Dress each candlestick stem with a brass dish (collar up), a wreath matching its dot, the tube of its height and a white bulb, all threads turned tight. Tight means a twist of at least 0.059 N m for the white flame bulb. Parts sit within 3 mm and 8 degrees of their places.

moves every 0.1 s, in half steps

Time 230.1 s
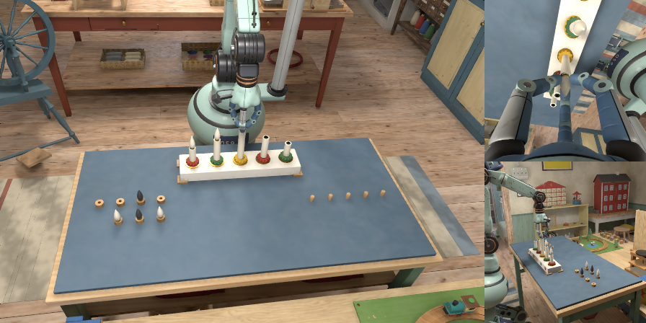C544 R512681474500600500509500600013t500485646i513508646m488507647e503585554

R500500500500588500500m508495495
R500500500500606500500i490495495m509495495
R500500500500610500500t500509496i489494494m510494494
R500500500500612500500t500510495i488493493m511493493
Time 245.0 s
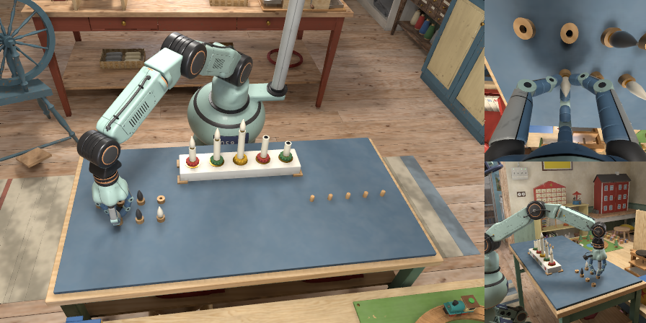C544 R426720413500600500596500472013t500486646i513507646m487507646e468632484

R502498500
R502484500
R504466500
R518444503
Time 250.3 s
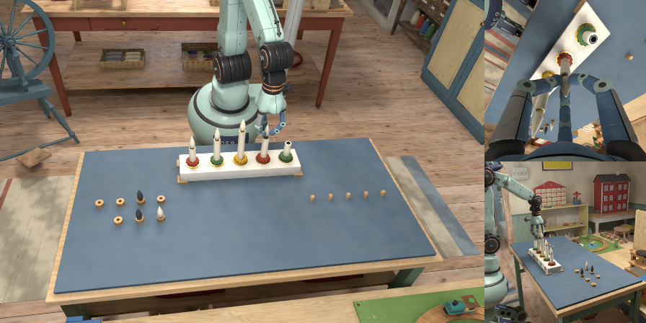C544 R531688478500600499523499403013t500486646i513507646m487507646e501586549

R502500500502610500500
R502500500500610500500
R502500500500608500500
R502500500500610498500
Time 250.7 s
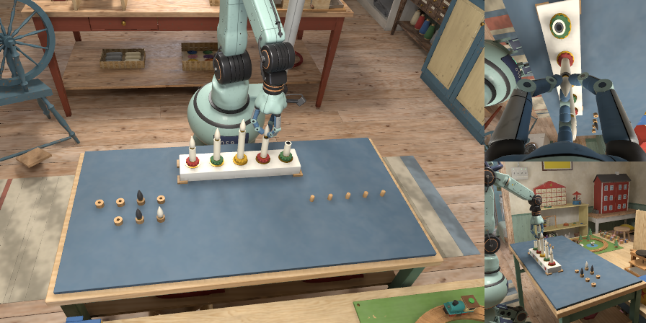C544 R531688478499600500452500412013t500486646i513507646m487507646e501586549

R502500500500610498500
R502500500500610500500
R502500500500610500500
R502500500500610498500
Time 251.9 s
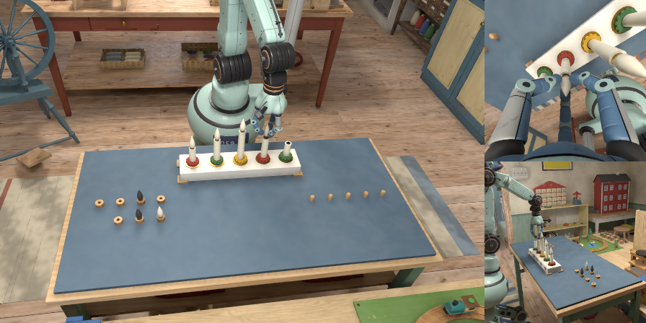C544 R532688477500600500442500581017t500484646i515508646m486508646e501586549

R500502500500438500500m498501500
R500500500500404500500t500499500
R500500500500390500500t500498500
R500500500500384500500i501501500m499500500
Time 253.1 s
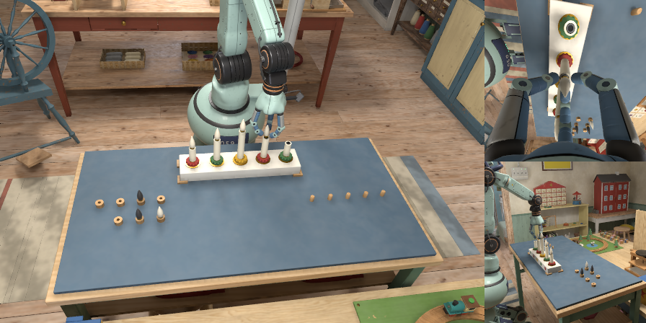C544 R532688477500600499487499401024t500480647i517510646m483510646e501586549

R500500500500384502500
R500500500500386500500
R500500500500384500500
R500500500500384502500
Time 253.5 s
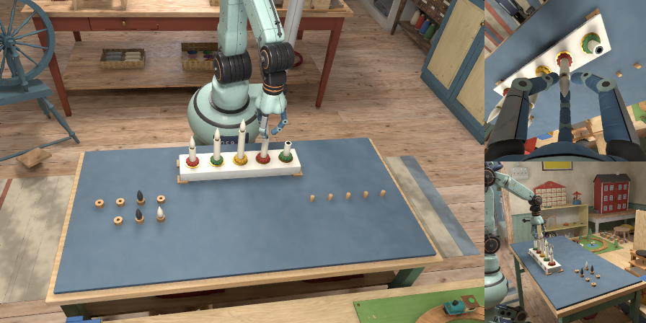C544 R532688477500600500569500427024t500480647i517510646m483510647e501586549

R500500500500386502500
R500500500500384500500
R500500500500384500500
R500500500500386500500
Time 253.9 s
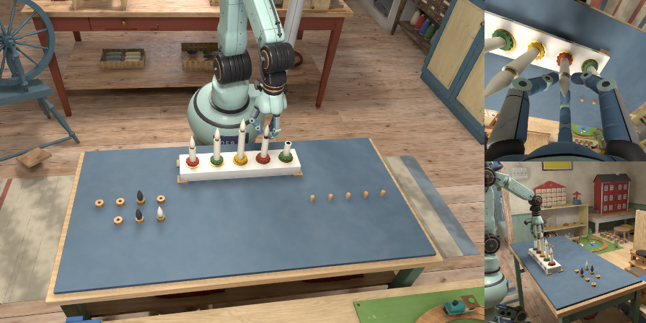C544 R532688477500600500600500506024t500480647i517510646m483510647e501586549

R500500500500386500500
R500500500498384500500
R500500500498384502500
R500500500498384502500
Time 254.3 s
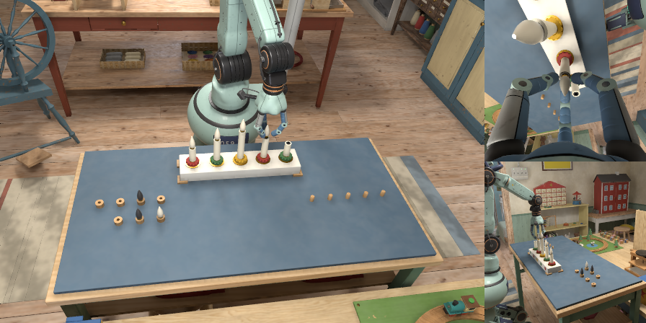C544 R532688477500600500559500581024t500480647i517510646m483510647e501586549

R500500500500384500500
R500500500500392500500t500505500i497498500m504498500
R500500500500426500500
R500500500500462500500t500505500i497498500m504498500
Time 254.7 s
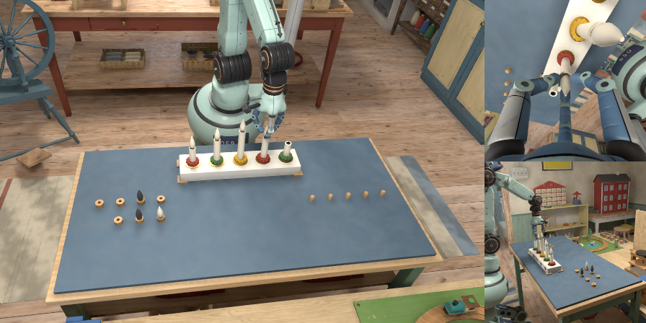C544 R532688477500600500492500600020t500482647i516509646m484509647e501586549

R500500500500484500500t500505500i496498500m504497500
Rt500500499i501500500m504497500
R500500500m504497500
Rt500505498i495497498m504498498
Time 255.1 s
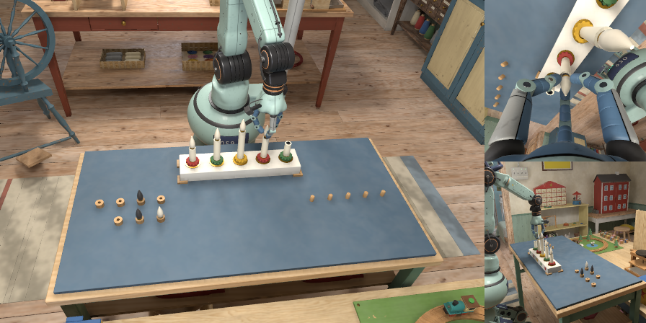C544 R532688477500600500481500598016t500484647i515509647m487507647e501586549

R500500500500508500500t500509497i490494496m508496495
R498502498500546500500i491495496m507496495
R498502500500588500500t500508497i491495496m508495495
R500500500500606500500i491494495m509494495
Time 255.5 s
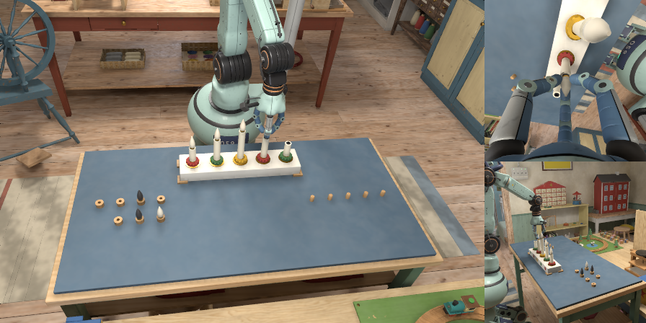C544 R532688477500600500515500599013t500486647i513509646m488507646e501586549

R500500500500610500500t500509496i490493495m510494494
R500500500500612500500t500510495i489492494m511493493
R500500502500610500500m512493493
R500500502500610498500
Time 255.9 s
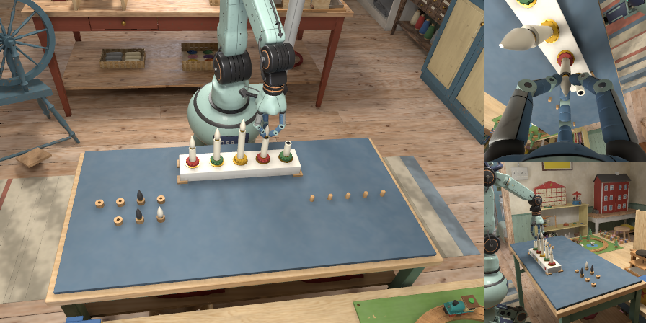C544 R532688477499600499578501563013t500486647i513508646m488507646e501586549

R500500502500610498500
R500500502502610498500
R502500502502610498500
R502500502500610500500
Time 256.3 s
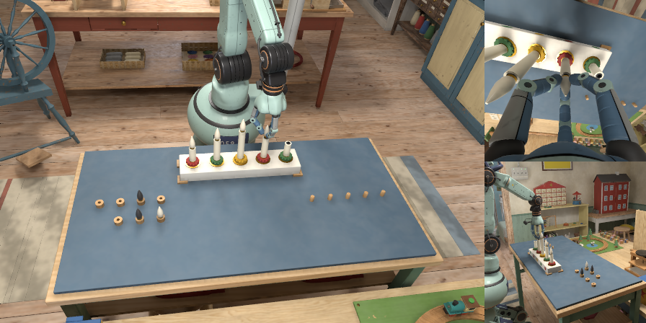C544 R531688477500600500599500485013t500486647i513508646m488506646e501586549

R502500502500610500500
R502500502500610498500
R502500500500610498500
R502500500500610498500
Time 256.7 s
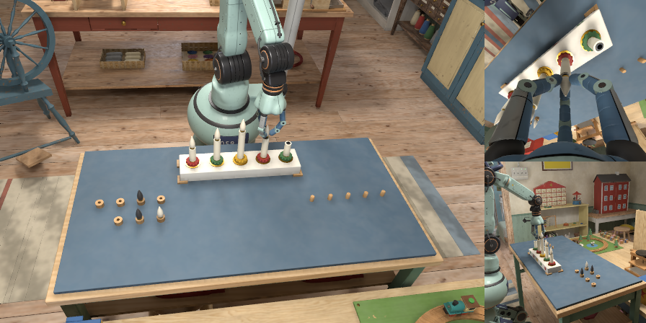C544 R531688477500600500545500411013t500486647i513508646m488506646e501586549

R502500500500610498500
R504500500500610498500
R504500500500608500500
R502500500500612500500
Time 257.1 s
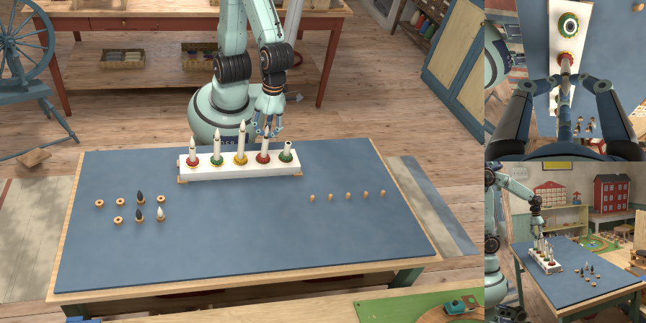C544 R531689478499600500464500407013t500486646i513508646m488506646e501586549

R502500498500610498500i490491493
R502500498500610498500
R502500498500608500500
R502500498500610500500
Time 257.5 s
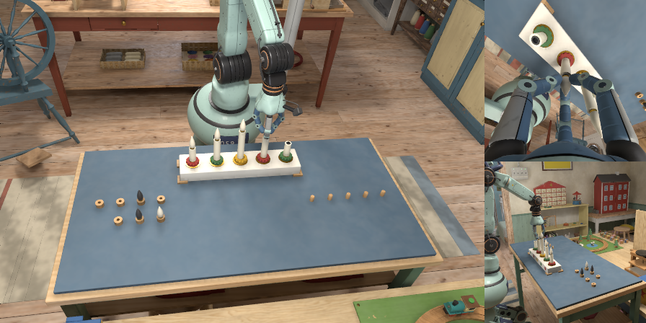C544 R531689478500600500406500465013t500486646i513508646m488506646e501586548

R502500498500610498500
R502500498498610500500
R500500498500608500500
R500500498500610500500
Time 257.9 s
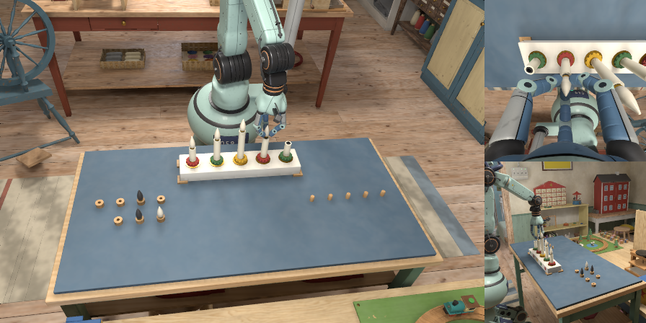C544 R532689478500600500411500545013t500486646i514508646m488507646e501586548

R500500498500604500500t500507497i492493495m509494495
R500500498500562500500t500503499i497498499m503498499
R500500498500516500500t500499500i501501500m499501500
R500500498500490500500t500497500i503502500m497502500
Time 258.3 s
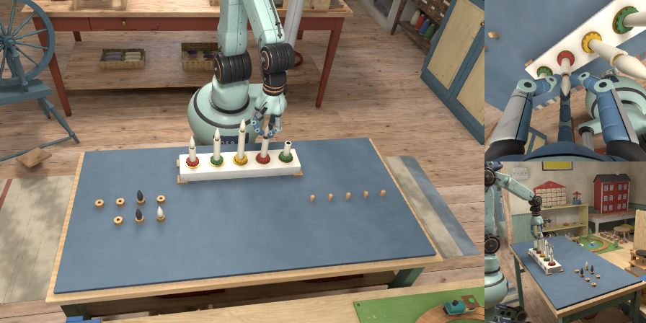C544 R532689477500600500442500582014t500486647i514508646m488507647e501586548

R500500500500474500500t500496500i504502500m497502500
R500500500500438500500i503501500
R500500500498404500500t500498500i501500500m498501500
R500500500498388500500t500498500m498501500
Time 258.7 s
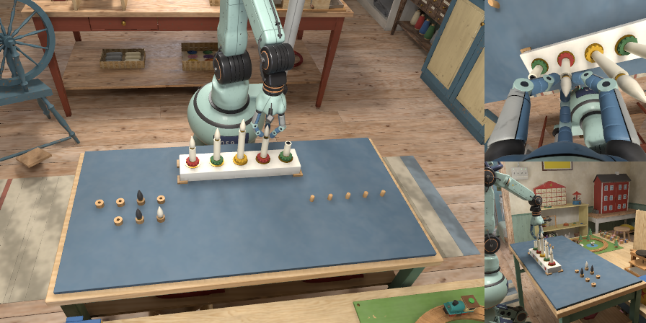C544 R532689477500600500413500548022t500482647i517510646m484509647e501586548

R498500500500384502500
R498500500500384502500
R500500500500384500500
R500500500500384500500
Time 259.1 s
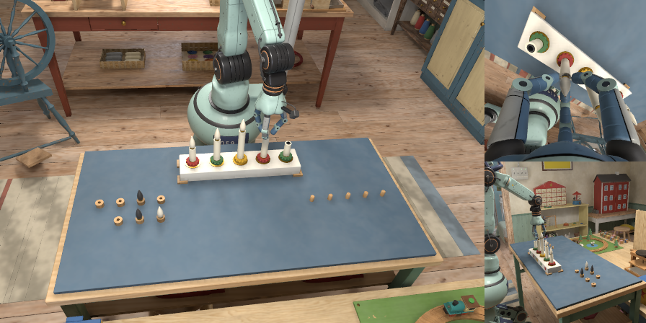C544 R531689477500600500404500474024t500480647i517510646m483510647e501586549

R500500500500386500500
R500500500500386500500
R500500500500384502500
R500500500500384502500
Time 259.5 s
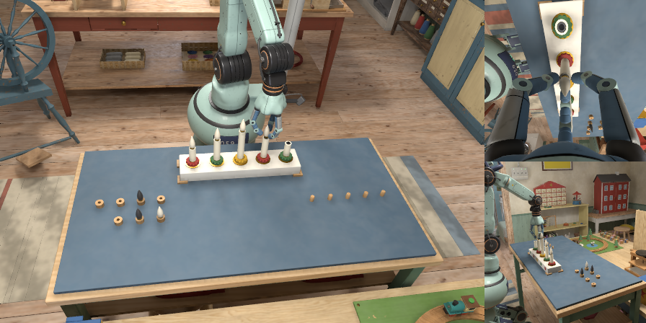C544 R531689477500600500469500405024t500480647i517510646m483510647e501586549

R500500500500384500500
R500500500500386500500
R500500500500386500500
R500500500500384500500
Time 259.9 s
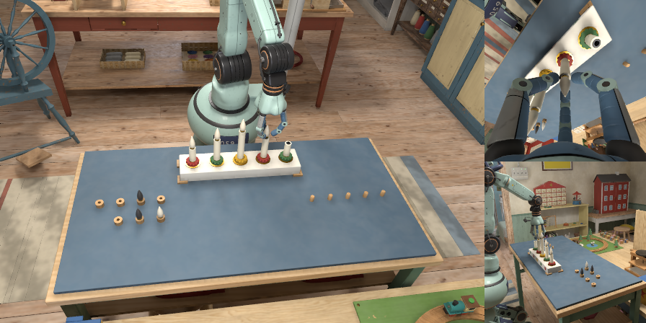C544 R531689477500600500554500416024t500480647i517510646m483510647e501586549

R500500500500388502500
R500500500500386502500
R502500500500386500500
R500500500500386500500
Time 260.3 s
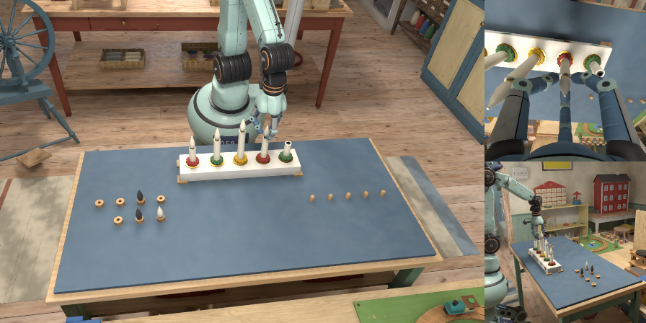C544 R532689477500600500599500486024t500480647i517510646m483510647e501586548

R500500500498384500500
R500500500498384500500
R500500500500386502500
R500500500500384502500
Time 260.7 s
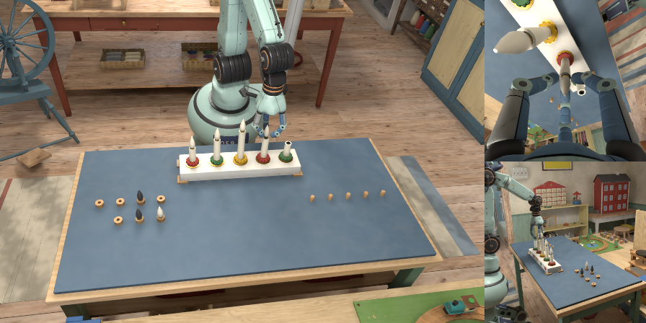C544 R532689477500600500574500567024t500480647i517510646m483510647e501586548

R500500500500384500500
R500500500500384500500
R500500500500392500500t500505500i496498500m505497500
R500500500500424500500
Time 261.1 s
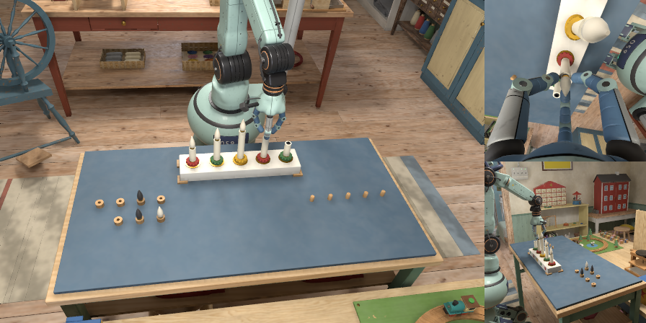C544 R532689477500600500506500600024t500480647i517510646m483510647e501586548

R500500500498462500500t500505500i496498500m505497500
R500500500498484500500t500505500i496497500m505497500
Rt500502499i497498499m503498498
Rt500506497i493495496m508496495
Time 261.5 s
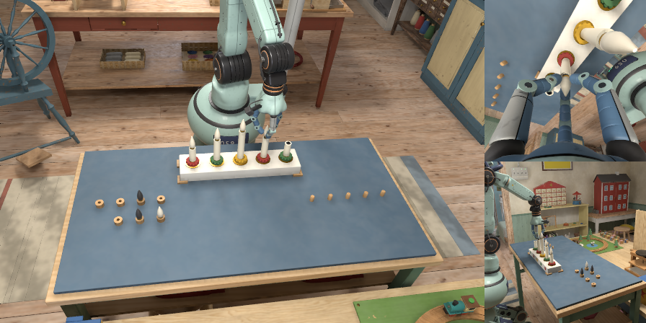C544 R532689477500600499478501598015t500485647i514509647m487507648e501586549

Rt500509495i489493493m512493492
R500500500500508500500t500510495i488492493m513493493
R500500500502546500500
R500500500502588500500
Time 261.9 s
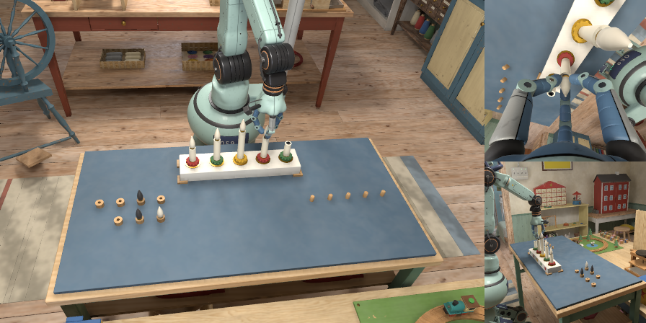C544 R532689477500600500493500600013t500486646i513508646m488507646e501586548

R500500500500608500500i488494493
R500500500500612500500m511493493
R500500500500610500500
R500500500500610500500
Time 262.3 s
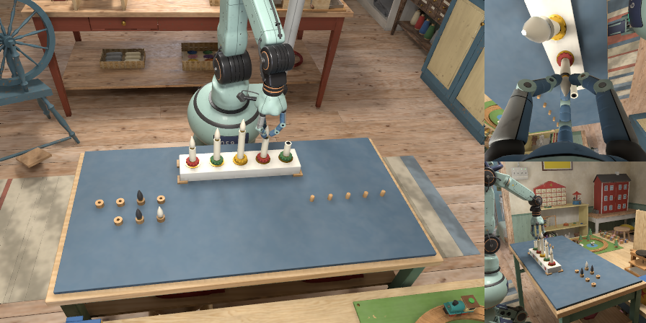C544 R532689477500600500569500572013t500486646i513508646m488507646e501586548

R500500500500610498500
R500500500500612498500
R500500502500612500500
R502500502502612500500
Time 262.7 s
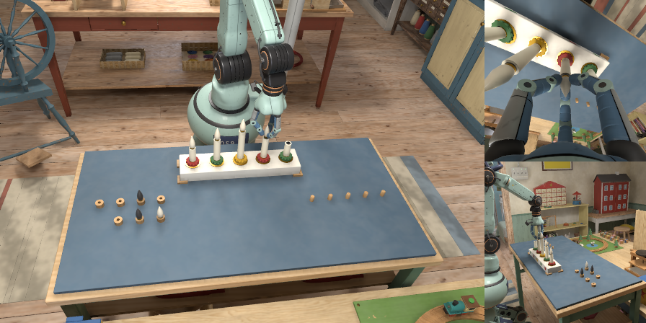C544 R531689477500600499600500497013t500486646i513508646m488507646e501586548

R502500500502610498500
R500500500500608498500
R502498500500610500500
R502498500500610500500
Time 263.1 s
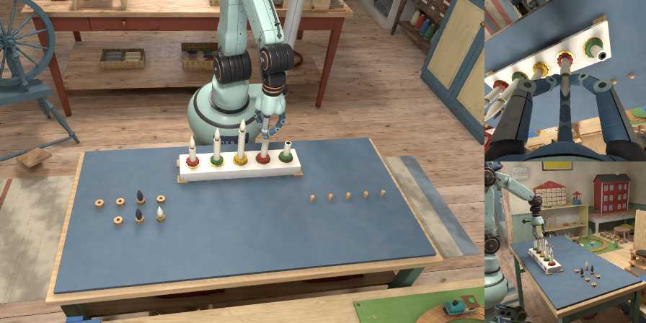C544 R531689477500600500564500423013t500486646i513508646m488507646e501586548

R502500500500610500500
R502500500500610498500
R502498500500610498500
R502498500500610500500
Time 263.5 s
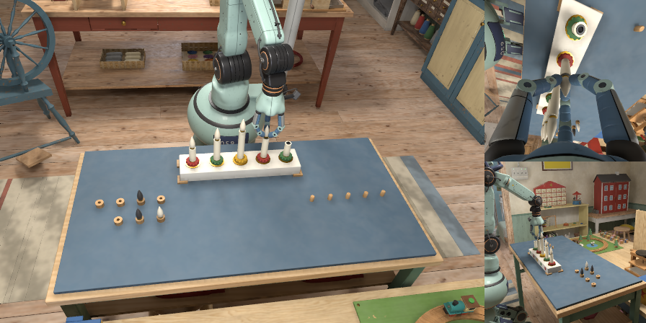C544 R531689477500600500496500400013t500486646i513508646m488507646e501586548

R502500498500612500500
R502500498500610498500
R502498498500612498500
R502498498500610500500i490493494
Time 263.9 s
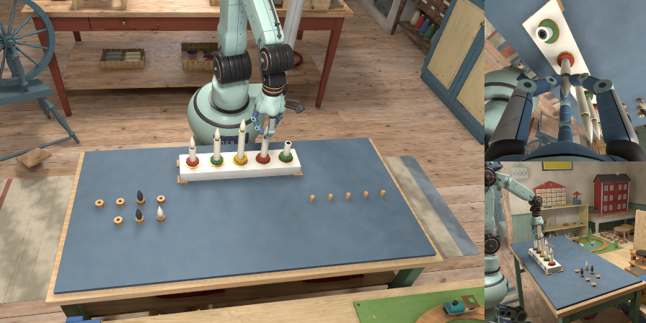C544 R531689477500600501416500445013t500486646i513508646m488507646e501586548

R502500498500610500500
R500498498498610500500
R500498498498610500500
R500500498500608500500
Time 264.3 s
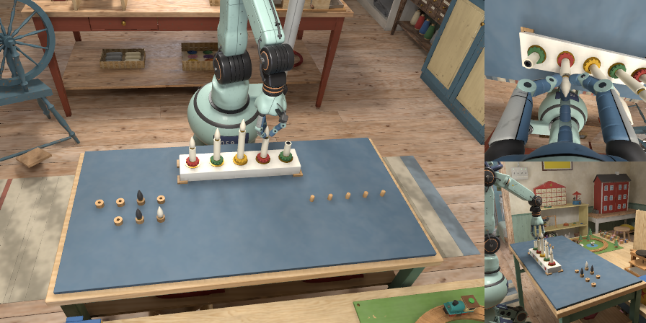C544 R532689477500600500404500526013t500486646i513508646m488507646e501586548

R500498498500608500500
R500498500500604500500t500507497i492495496m509495496
R500498500500564500500t500502499i497498499m503498499
R500498500500518500500t500499500i501501500m499500500
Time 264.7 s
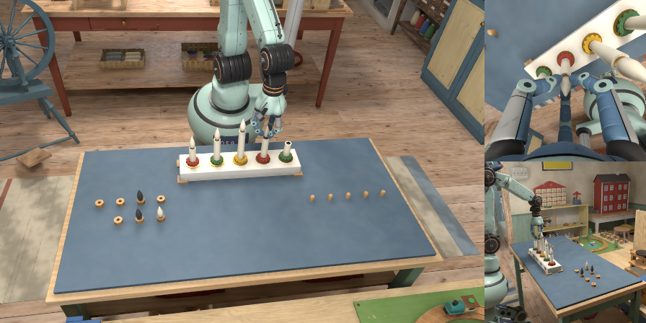C544 R532689477500600500442500581014t500486646i514508646m488508647e501586548

R500500500500490500500t500497500i502502500m497501500
R500500500500474500500t500497500i503502500m497502500
R500500500500438500500
R500500500500404500500t500498500i501500500m498501500
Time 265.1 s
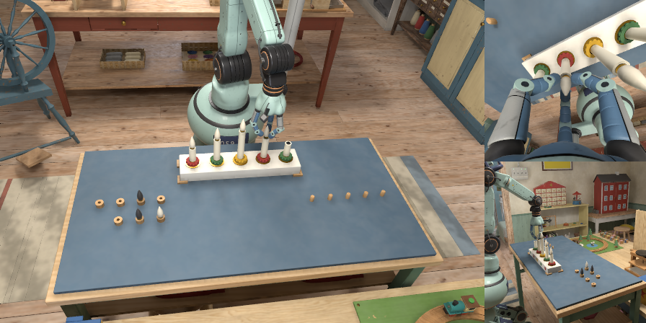C544 R532689477500600500424500565021t500482647i516510646m485509647e501586548

R500500500500390500500t500498500
R500500500500386500500
R500500500500386500500m499500500
R500500500500386500500i501500500
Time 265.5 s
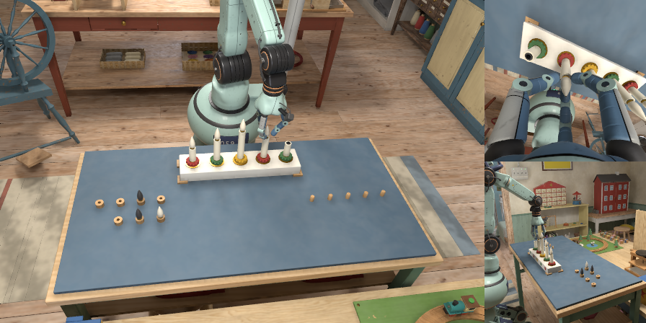C544 R532689477500600500400500496023t500481647i517510646m484510647e501586548

R500500500498386500500
R500500500498386500500
R500500500500388500500
R500500500500386502500
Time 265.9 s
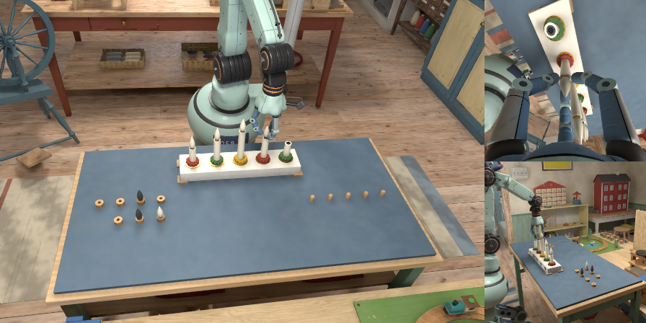C544 R532689477500600500447500415023t500480647i518510647m483510647e501586548

R500500498500384502500
R500500500500388500500
R500500500500388500500
R498500500500388500500
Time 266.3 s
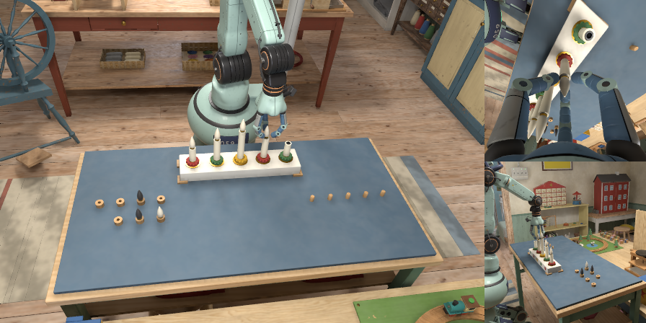C544 R532689477500600500520500402023t500480647i518510647m483510647e501586548

R500500500500384500500
R500500500500386502500
R500500500500386502500
R500500500500384500500
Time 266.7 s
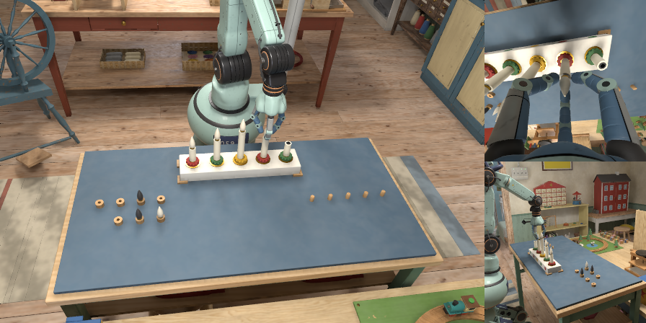C544 R531689477500600500592500462023t500480647i518510647m483510647e501586548

R500500500500386500500
R500500500500394500500t500505500i496498500m505498500
R500500500500426500500
R500500500498462500500t500505500i496498500m505497500
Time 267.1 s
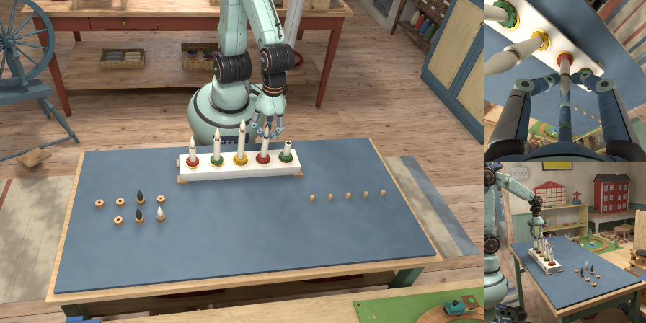C544 R531689477500600500594500534018t500484647i515509647m486508647e501586548

R500500500498484500500t500500499i496498500m505497500
R500500500500496500500i498499500m500499500
Rt500505498i495497498m505497497
Rt500509497i491495495m510495494
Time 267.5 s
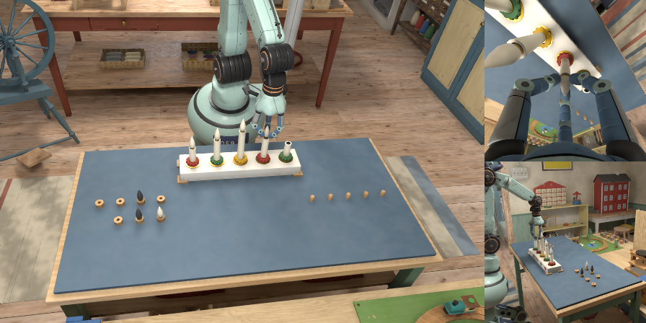C544 R532689477500600500591500541015t500484646i514508647m487507647e501586548

R500500500500508500500
R500500500500546500500i492495495
R500500500500588500500
R500500500500606500500i491495495m509494495
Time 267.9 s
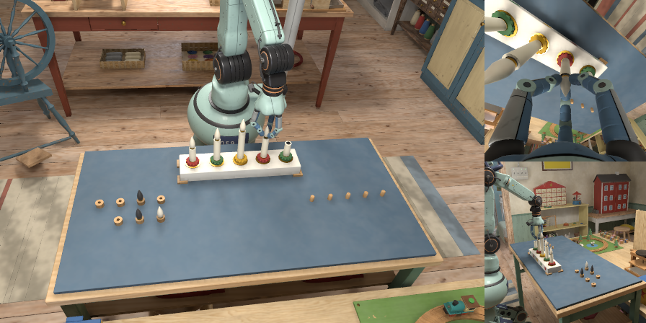C544 R531689477500600500600500508013t500485646i513507646m488508647e501586548

R500500500500610500500t500508496i490494494m510493494
R502500502502610498500t500509496i488493493m511492493
R502500500500612498500m512492493
R500500500500610500500t500510496
